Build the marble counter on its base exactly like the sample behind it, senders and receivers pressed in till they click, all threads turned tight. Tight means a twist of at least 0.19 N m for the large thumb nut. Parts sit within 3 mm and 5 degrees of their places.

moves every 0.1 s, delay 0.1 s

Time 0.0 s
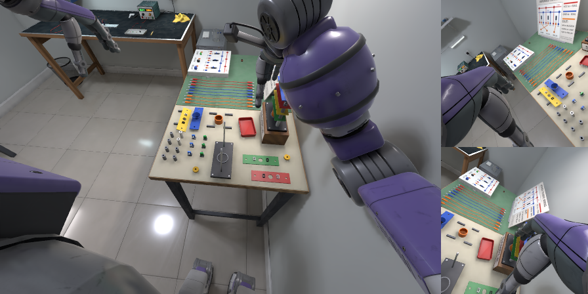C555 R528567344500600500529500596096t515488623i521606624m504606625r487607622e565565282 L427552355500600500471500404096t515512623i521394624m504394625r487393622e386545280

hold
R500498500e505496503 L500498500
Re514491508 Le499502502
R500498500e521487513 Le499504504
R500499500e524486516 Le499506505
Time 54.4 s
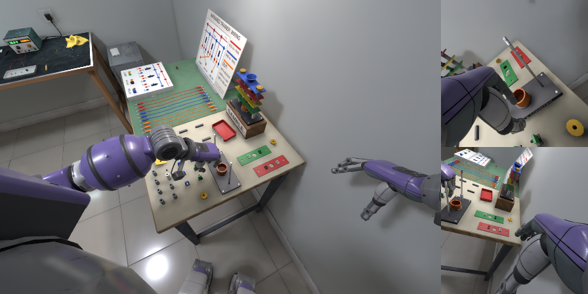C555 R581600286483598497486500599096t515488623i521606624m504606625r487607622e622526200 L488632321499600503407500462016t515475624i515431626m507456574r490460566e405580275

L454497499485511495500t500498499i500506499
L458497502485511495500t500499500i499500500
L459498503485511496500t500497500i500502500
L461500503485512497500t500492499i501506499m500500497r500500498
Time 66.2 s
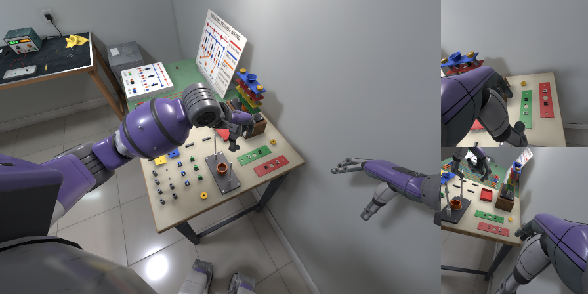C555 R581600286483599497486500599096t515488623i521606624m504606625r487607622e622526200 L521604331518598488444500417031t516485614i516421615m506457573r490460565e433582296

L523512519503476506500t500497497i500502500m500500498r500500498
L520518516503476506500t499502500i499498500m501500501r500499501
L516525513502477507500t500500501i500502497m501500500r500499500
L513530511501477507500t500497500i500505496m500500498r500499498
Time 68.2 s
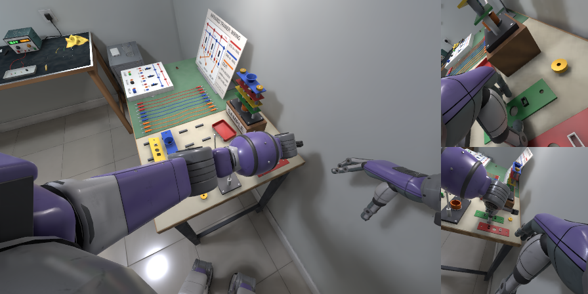C555 R581600286483599497486500599096t515488623i521606624m504606625r487607622e622526200 L537650346494600497543500410030t516484607i516422608m506457574r490460566e486579292

L500503500501500500500
L500504499e502497501
L500505499e502496502
L500500500t499501500e500501499
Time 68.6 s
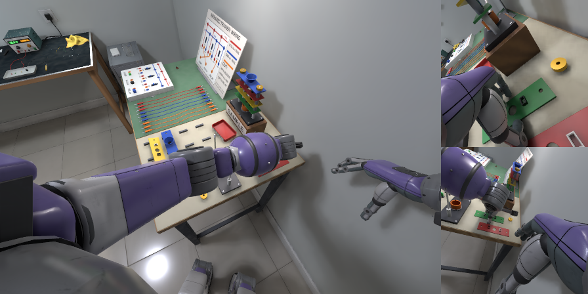C555 R581600286483599497486500599096t515488623i521606624m504606625r487607622e622526200 L537651346494600498543501410030t516484607i516422608m506457574r490460566e487578292

hold
hold
hold
hold
hold
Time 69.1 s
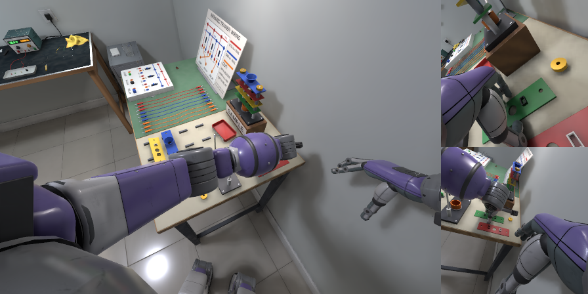C555 R581600286483599497486500599096t515488623i521606624m504606625r487607622e622526200 L537651346494600498543501410030t515485607i516422608m506457574r490460566e486579291

Lt501498499i500502500
Lt501495499i500505500
L500501500
Lt501495500i501505500
Lt500501500i501505500
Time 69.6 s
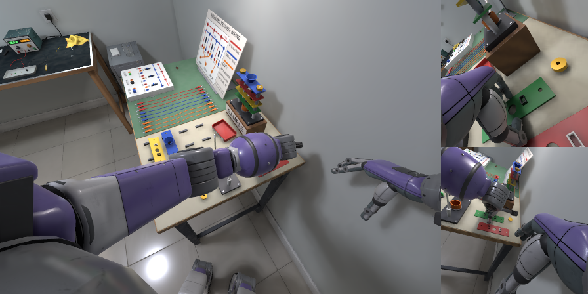C555 R581600286483599497486500599096t515488623i521606624m504606625r487607622e622526200 L537651346494600498543501410024t516481606i516426608m506457574r490460566e486579291

Lt500501500i500501500
L500502500t500498500i500503499m500500499r500499499
Lt500496499m500500497r500500497
Lt500495499i500503499
Lm500500497r500500497
Li501504499m500500497r500500497
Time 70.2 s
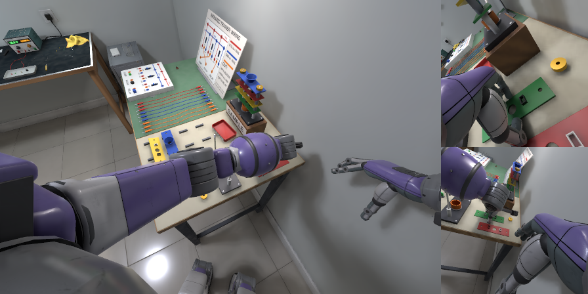C555 R581600286483599497486500599096t515488623i521606624m504606625r487607622e622526200 L537651346494600498543501410024t516481606i516426607m506457572r490460563e486579291

Lm500500497
Lm500500497r500499498
hold
hold
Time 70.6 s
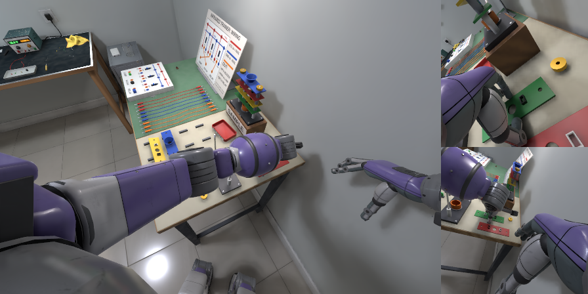C555 R581600286483599497486500599096t515488623i521606624m504606625r487607622e622526200 L537651346494600498543501410024t516480606i517426607m506456568r490459560e486579291

L500489499500501500500
L500477496500503500500e481499513
L499470486500511499500i500505499m500499499r500499498e466500518
L496471474500520499500e456504516
